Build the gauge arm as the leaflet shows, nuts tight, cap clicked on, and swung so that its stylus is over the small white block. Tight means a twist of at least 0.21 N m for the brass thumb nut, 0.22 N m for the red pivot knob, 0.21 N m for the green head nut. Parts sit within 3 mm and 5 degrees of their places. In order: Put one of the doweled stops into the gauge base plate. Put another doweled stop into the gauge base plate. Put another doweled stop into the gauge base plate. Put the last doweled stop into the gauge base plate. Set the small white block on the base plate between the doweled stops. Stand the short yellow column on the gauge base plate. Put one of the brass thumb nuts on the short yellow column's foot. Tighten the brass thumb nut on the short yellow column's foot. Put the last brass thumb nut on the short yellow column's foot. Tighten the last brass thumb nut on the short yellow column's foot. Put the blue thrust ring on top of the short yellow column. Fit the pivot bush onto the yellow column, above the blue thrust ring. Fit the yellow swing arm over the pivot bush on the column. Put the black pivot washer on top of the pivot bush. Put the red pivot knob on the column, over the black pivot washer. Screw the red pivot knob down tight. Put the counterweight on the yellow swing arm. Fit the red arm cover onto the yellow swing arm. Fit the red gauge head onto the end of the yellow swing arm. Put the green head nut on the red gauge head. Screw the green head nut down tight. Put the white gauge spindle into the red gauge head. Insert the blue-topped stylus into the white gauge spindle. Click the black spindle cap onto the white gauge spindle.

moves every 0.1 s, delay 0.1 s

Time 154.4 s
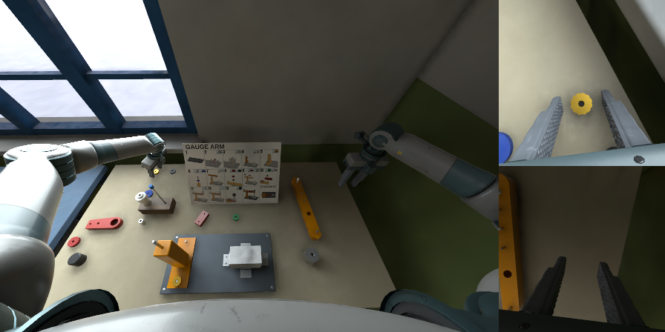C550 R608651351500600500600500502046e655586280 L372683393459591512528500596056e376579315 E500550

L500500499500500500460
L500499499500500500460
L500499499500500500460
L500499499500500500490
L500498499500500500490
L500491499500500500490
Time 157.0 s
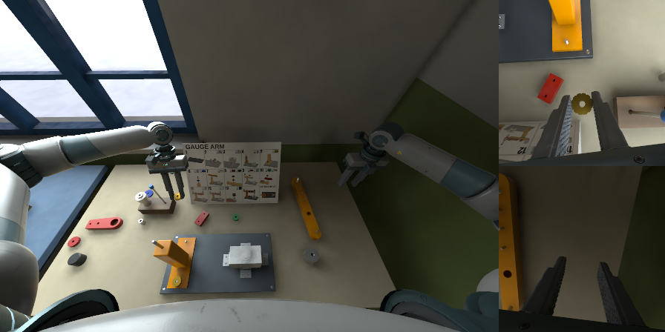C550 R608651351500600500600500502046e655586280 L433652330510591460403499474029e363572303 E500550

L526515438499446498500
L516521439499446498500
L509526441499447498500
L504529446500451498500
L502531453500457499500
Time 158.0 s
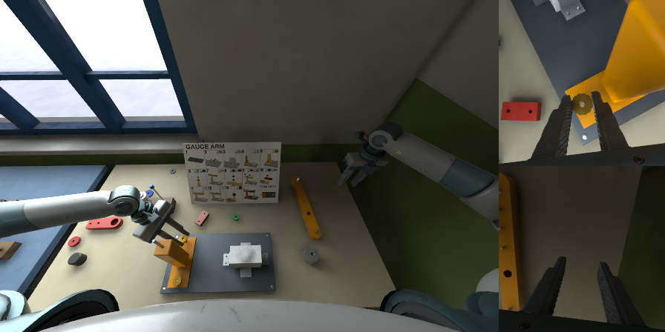C550 R608651352500600500600500502046e655586281 L440670299540591486468500405029e345577270 E500550

hold
hold
hold
L500500499
L500501499
L500502499
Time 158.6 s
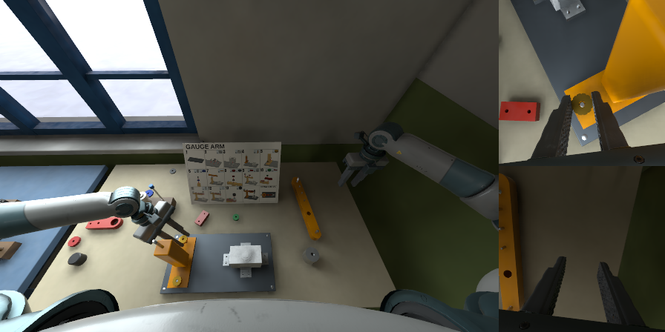C550 R608651352500600500600500502046e655586280 L440671299540591487468500405029e345577270 E500550

L500504499
L500506499
L500507498
L500507498
L500507499
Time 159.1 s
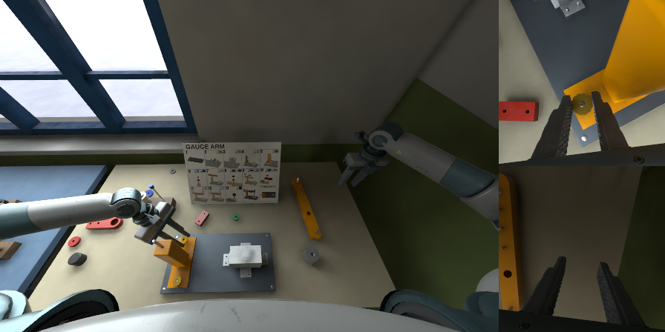C550 R608651352500600500600500502046e655586280 L440673299540591487468500405029e345578270 E500550

L500507499e503501506
L500507499e503501506
L499507498e503502505
L499505498
hold
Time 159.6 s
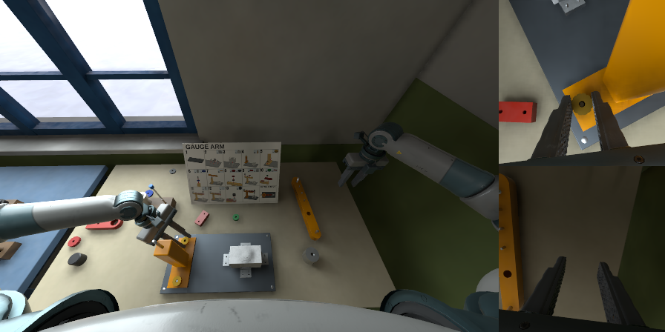C550 R608651352500600500600500502046e654586280 L440676299540591487468500405029e346579271 E500550

hold
L499501498499507500508
L499502497499516500500
L498502497499533501500
L498502497500548501500
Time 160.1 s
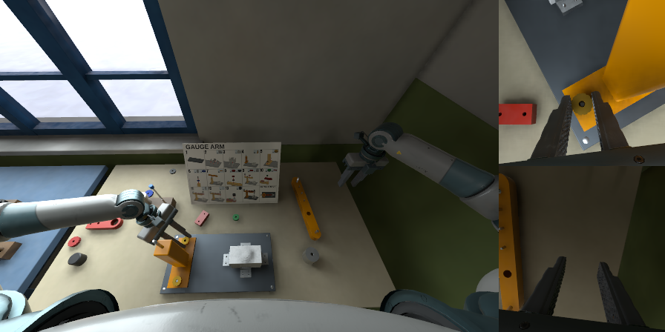C550 R608651352500600500600500502046e655586280 L440676299539590483459500409030e347580274 E500550

L498501496500562501500
L498501497500569500500e537512560
L497500497500573500500
L497500498500574499500
L497500499500575499500e548507557
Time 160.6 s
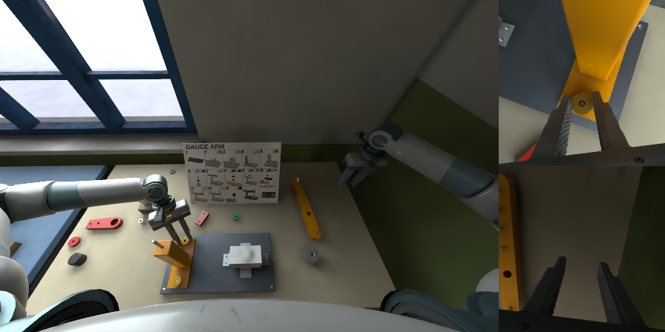C550 R608651351500600500600500502046e654586280 L440676299512591459404499471030e361584296 E500550

L497500500500575499500
L497500500500575500500
L497500501500574500500e548502543
L498500501499571500500
L499500502499567500500
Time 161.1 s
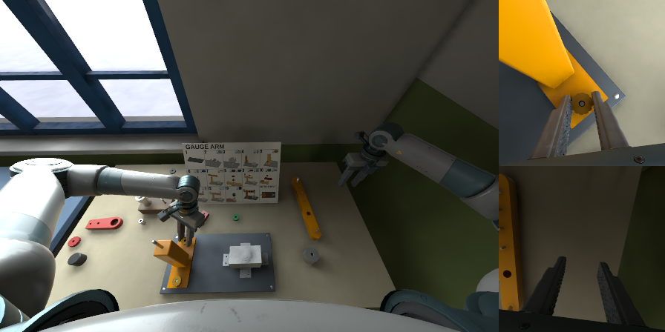C550 R608651351500600500600500502046e654586280 L438676299471591470426499567030e380586315 E500550

L499500502499554500500
L500500501499539499500
L500500501499523499500
hold
hold
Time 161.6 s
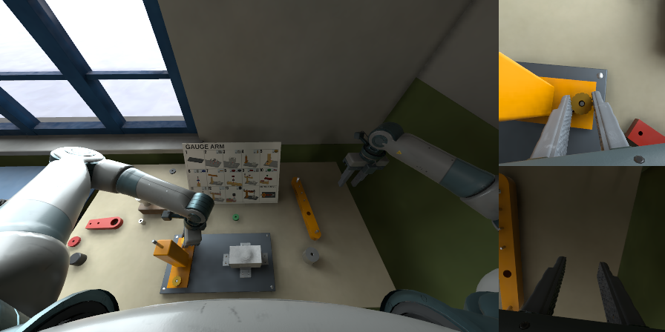C550 R608651351500600500600500502046e654586280 L438676300459591491478500598030e388586321 E500550

hold
hold
L500500500501492500515
L500500499501482500508
L500499498500464500500e481499488
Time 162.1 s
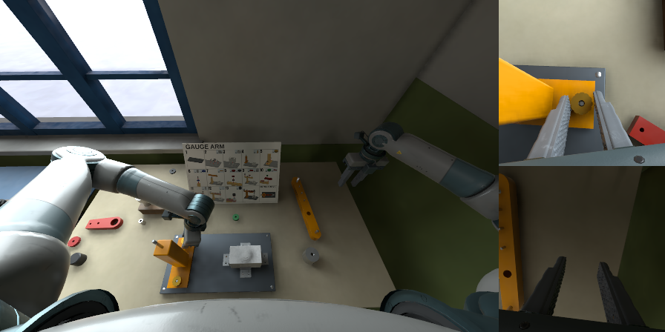C550 R608651351500600500600500502046e654586280 L438677300459591489474500597038e387587320 E500550

L500498496500447500500
L500498496500434499500
L501498496500427499500e455496464
L501498497500424500500e451494458
L502498499500422500500
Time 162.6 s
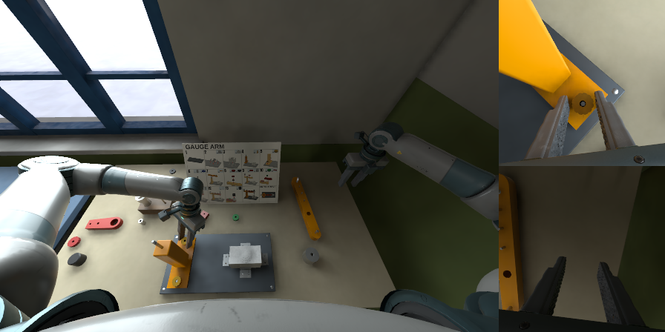C550 R608651351500600500600500502046e655586280 L439676298481591462410500544038e373586309 E500550

L502499499500422500500
L502499500500422500500
L502499500500422499500e453489438
L502499501501423499500
L502499501501425499500
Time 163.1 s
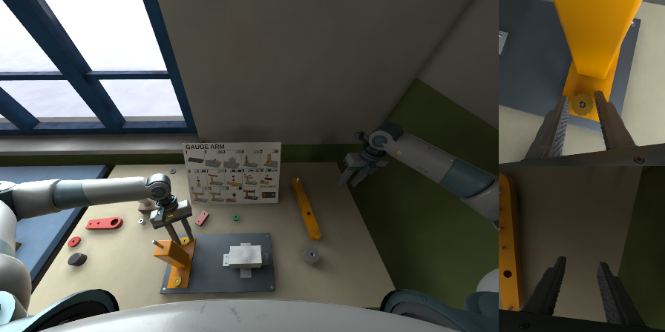C550 R608651351500600500600500502046e655586280 L440676299520591463413499451038e357584291 E500550

L501499501501430499500
L501499501500443499500
L501498500500457499500
L501498500500474499500
hold
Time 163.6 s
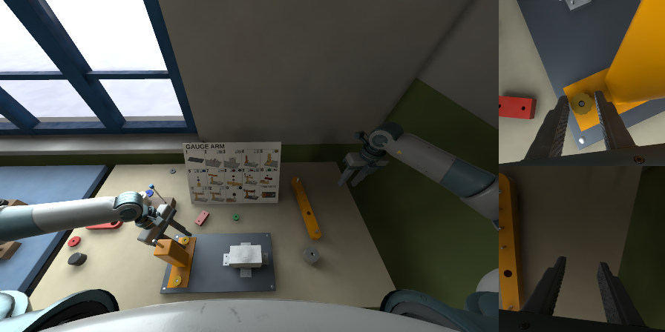C550 R608651352500600500600500502046e655586281 L440676300541591490478500402038e346579270 E500550

hold
hold
hold
hold
L500500499500508500490
L500500499500518500500
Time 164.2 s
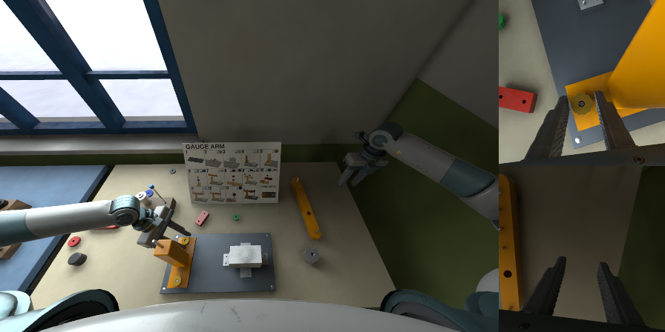C550 R608651352500600500600500502046e655586280 L440676300542591493485500401038e344579267 E500550

L500500498500535500500e512503530
L499500497500550500500
L499500497501564500500
L499501497501572500497
L499501497500576500500e542513566
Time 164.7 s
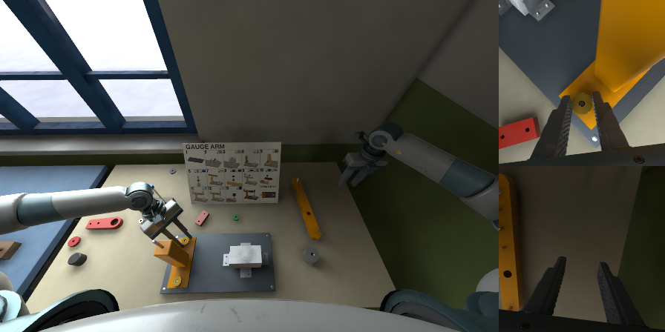C550 R608651352500600500600500502046e655586280 L440676299528591469426500433030e352582283 E500550

L498501497500578500500
L498501498500578499500
L497500499500579499500e551507557
L497500499500578499500
L498500500500578499500
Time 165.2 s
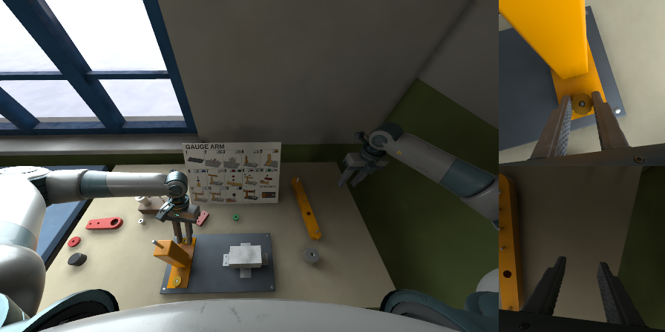C550 R608651351500600500600500502046e654586280 L439676299490591459403499522030e367585303 E500550

L498500500500576499500e548502540
L499500501499573500500
L499500501499560500500
L500500500499545500500
L500500500499527499500
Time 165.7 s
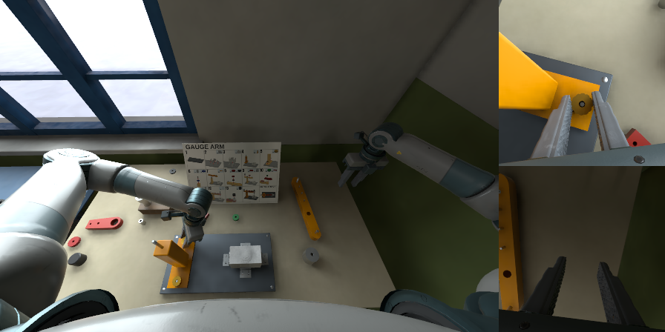C550 R608651351500600500600500502046e654586280 L438676299459590487469499595030e387586320 E500550

hold
L501500499
hold
hold
L501500498500492499508
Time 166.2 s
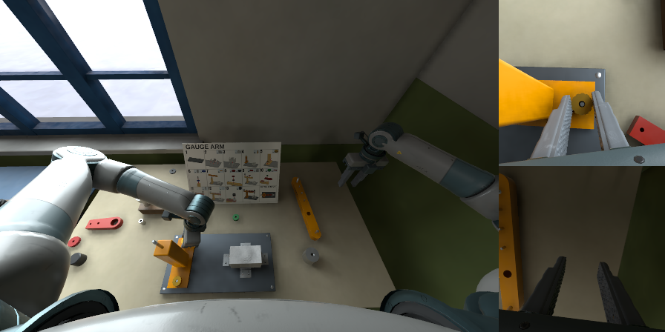C550 R608651351500600500600500502046e654586280 L438676299458590492480500598030e388586321 E500550

L501500498500482499500
L501500498500464499500
L500499497500448500500e472498481
L500499497500434500500
L500500497500427500500
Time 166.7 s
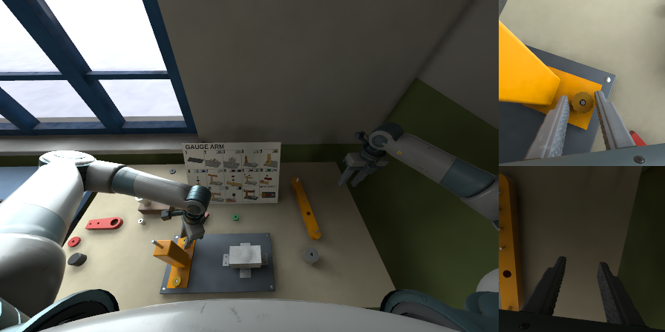C550 R608651351500600500600500502046e654586280 L439676299467591473436500577038e381586315 E500550

L501500498500423500500
L502500499500423500500e449494452
L502499499500422500500
L502499500501422499500
L502499501501422499500
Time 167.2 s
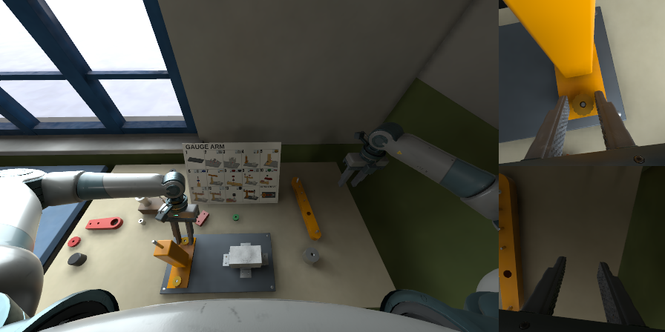C550 R608651351500600500600500502046e655586280 L440676298508591458402499481038e361585296 E500550

L501499501501423499500e456487435
L501499501500426499500
L501499501500430499500
L501498501500442499500
L501498500500457499500
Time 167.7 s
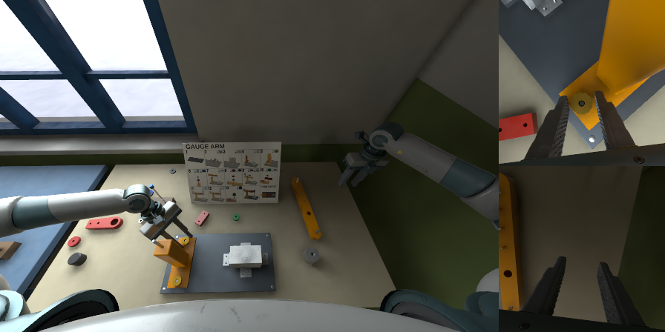C550 R608651352500600500600500502046e655586280 L440676299538591484463500407038e347580272 E500550

L501498500500474499500
hold
hold
hold
hold
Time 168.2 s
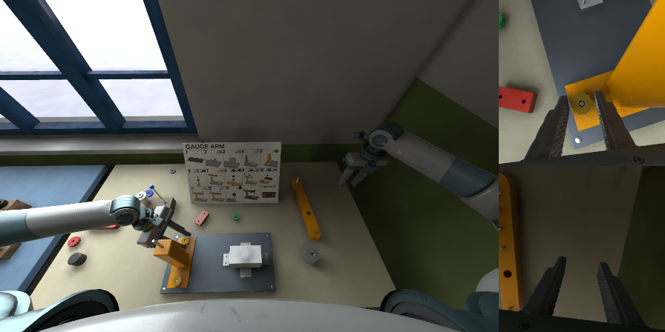C550 R608651352500600500600500502046e655586280 L440676300542591493485500401038e345579267 E500550

hold
L500500498501508500490
L500500498501518500500
L500500498500535500500e512504529
L500500497500550500500
L500500496500564500500
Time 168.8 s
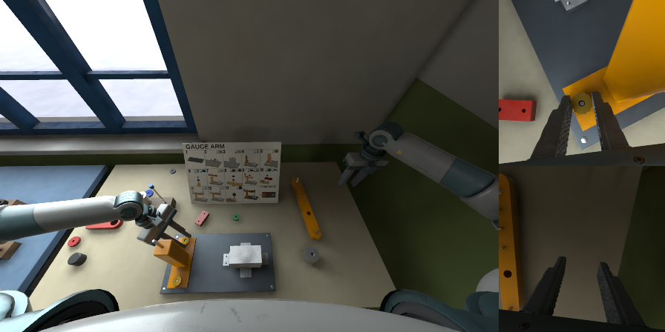C550 R608651352500600500600500502046e655586280 L440676300539591485463500407030e346580270 E500550

L499500496500572500497e536512563
L499500496500576500500e542512567
L498500497500578500500e547511566
L498500497500578500500
L498500498500578499500
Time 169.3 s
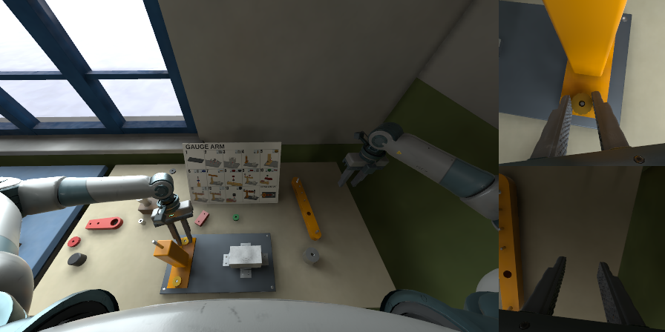C550 R608651351500600500600500502046e655586280 L439676298503591458400499490030e363585298 E500550

L497500499500578499500e553506552
L498500499500578499500
L498500500500577500500
L499500500500573500500
L499500500499560500500e534499526
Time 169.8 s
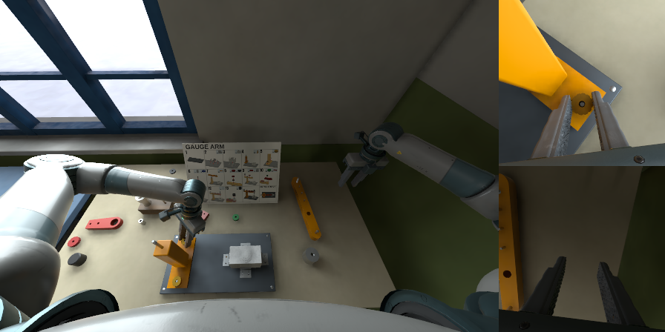C550 R608651351500600500600500502046e654586280 L438676299467591473435499576030e379586314 E500550

L500500500499544499500
L500499499499526499500
L501499499499513499500
hold
hold
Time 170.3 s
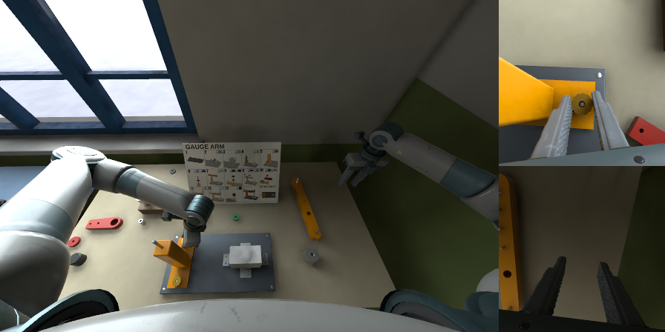C550 R608651351500600500600500502046e654586280 L438676299458591492480499598030e388586321 E500550

hold
L501499498500492500508
L501500498500482500500
L500500497500464499500
L500500497500448499500
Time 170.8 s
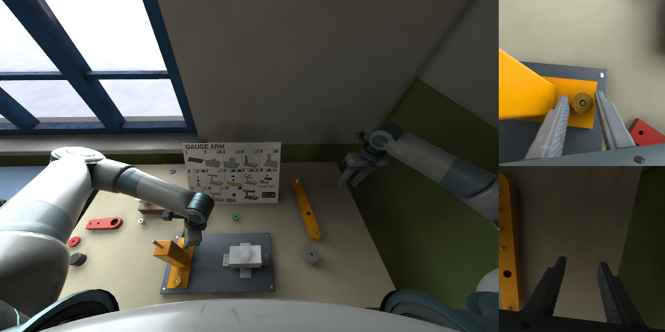C550 R608651351500600500600500502046e654586280 L438676299459590488470499595038e388586320 E500550

L500500497500434499500e460497471
L501500497500427499500
L501499498500423500500
L502499499500422500500
L502499499500422500500
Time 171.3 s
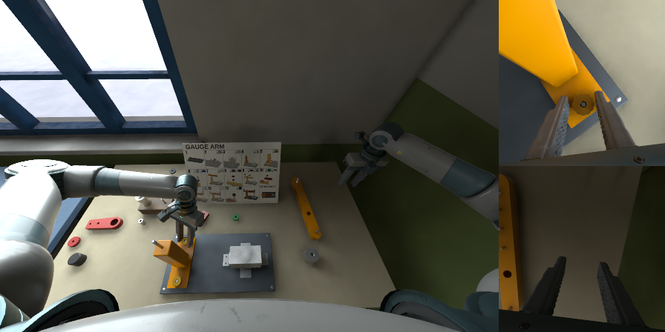C550 R608651351500600500600500502046e654586280 L439676298485591460406500534038e373586309 E500550

L502499500500422499500e451491441
L502499501501423499500
L502499501501423499500
L501499501501426499500
L501499501500430499500
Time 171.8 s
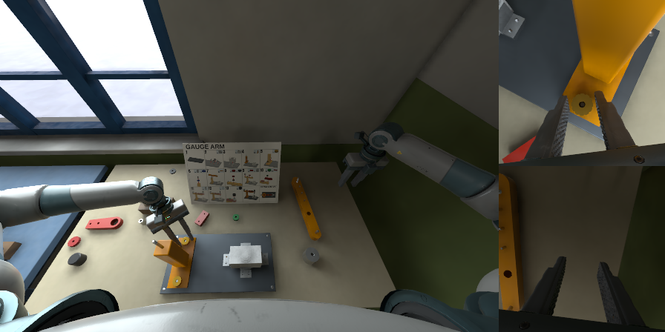C550 R608651351500600500600500502046e655586280 L440676299527591469425500434038e354583286 E500550

L501499501500442499500
L501499500500457499500
L501499500500474499500
hold
hold
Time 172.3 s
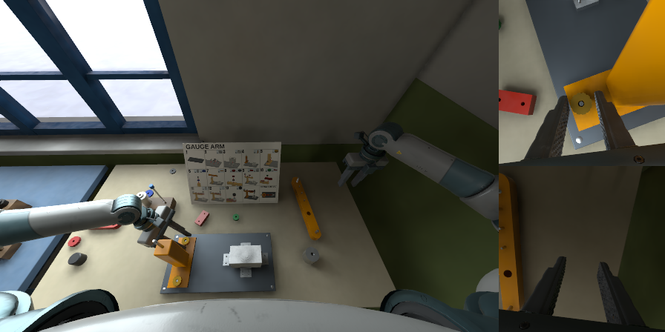C550 R608651352500600500600500502046e655586281 L440676300541591493484500401038e345580267 E500550

hold
hold
hold
L500499498501508500490e502498508
L500499498501518500500
L500499498500535500500
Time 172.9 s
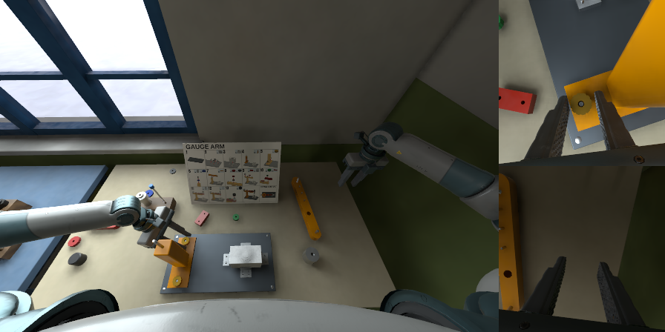C550 R608651352500600500600500502046e655586281 L440676300541591493481500402030e345580267 E500550

L499499496500550500500
L499499496500564500500
L499499496500572500497e535512562
L499499496500576500500e542512566
L498500497500578500500e547511566
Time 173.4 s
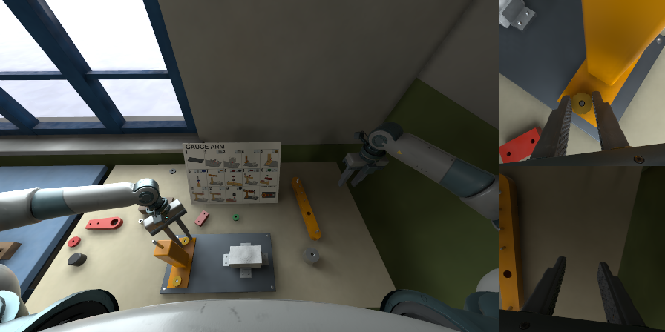C550 R608651351500600500600500502046e655586280 L440676299521591464414500450030e355583288 E500550

L498500497500578500500
L497500499500578500500
L497500500500578500500e552506553
L498500501500578499500
L498500501500576499500
